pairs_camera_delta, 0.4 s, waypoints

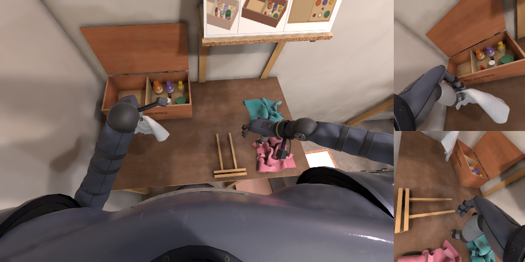R 236 30 697, -1 40 92, -82 -53 22, 40, tips 15 19 124, 23 74 125, 7 74 125, -10 40 66, -21 39 59. L -216 -59 610, -3 35 94, 44 85 -30, 0, tips 14 -34 125, 24 -48 125, 6 -50 125, -10 -43 56, -22 -42 51. Base. Head -6 66. Camera 781, 0 -41 -91

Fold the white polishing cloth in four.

R: position x=+0 y=+0 z=+0 rotation rx=+0.0 ry=+0.0 rz=-0.1 thumb thumb_x=+0 thumb_y=+0 thumb_z=+0 index index_x=+0 index_y=+0 index_z=+0 middle middle_x=+0 middle_y=+0 middle_z=+0 ring ring_x=+0 ring_y=+0 ring_z=+0 little little_x=+0 little_y=+0 little_z=+0 | L: position x=-50 y=-1 z=+3 rotation rx=+0.5 ry=-4.5 rz=-8.2 grip=-1 thumb thumb_x=+3 thumb_y=-13 thumb_z=-4 index index_x=-2 index_y=+5 index_z=-2 middle middle_x=-1 middle_y=+6 middle_z=-3 ring ring_x=-1 ring_y=+0 ring_z=+0 little little_x=+1 little_y=+0 little_z=+1 | base forward=+0 left=+0 turn_left=+0.0
